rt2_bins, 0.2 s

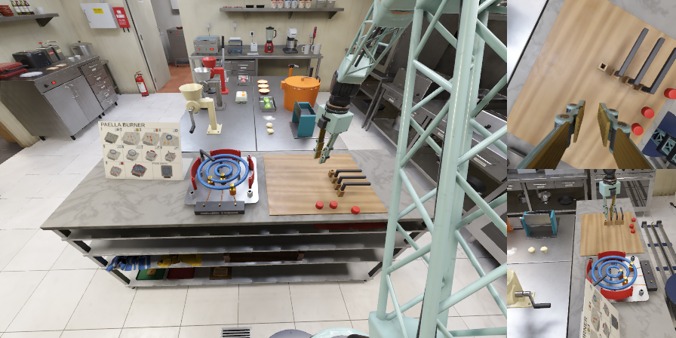R 776 -135 161, 1 3 -100, -93 -36 -2, 28. Camera 64 208 726, 75 -2 -67, -3 -100 0

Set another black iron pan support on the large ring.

0 120 93 127 129 129 99 214
